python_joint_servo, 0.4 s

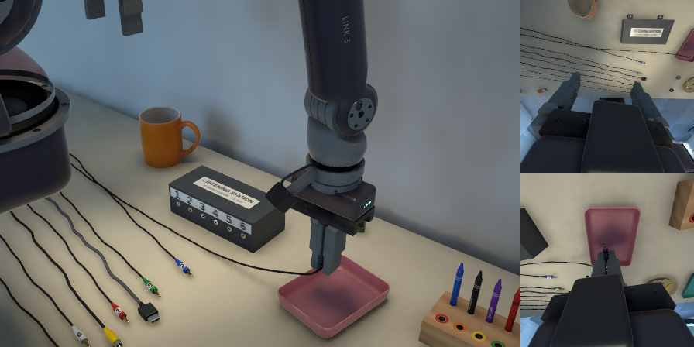R joints 8 47 43 79 2 12 -19, 419 -238 72, -1 1 -100, 16 -99 -1, 8. L joints -11 8 18 123 0 31 11, 348 133 325, 0 0 -100, 0 -100 0, 94. Torso joints 816. Camera -56 -642 567, 57 64 -51, 75 -66 0
right.servo_j([0.138, 0.816, 0.750, 1.371, 0.029, 0.215, -0.331])
right.gripper.move(0.008)
left.servo_j([-0.190, 0.147, 0.307, 2.151, 0.001, 0.536, 0.189])
left.gripper.move(0.094)
torso.move(0.816)

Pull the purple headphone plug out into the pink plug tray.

right.servo_j([0.160, 0.896, 0.743, 1.308, -0.002, 0.199, -0.324])
right.gripper.move(0.000)
left.servo_j([-0.191, 0.147, 0.307, 2.151, -0.001, 0.537, 0.192])
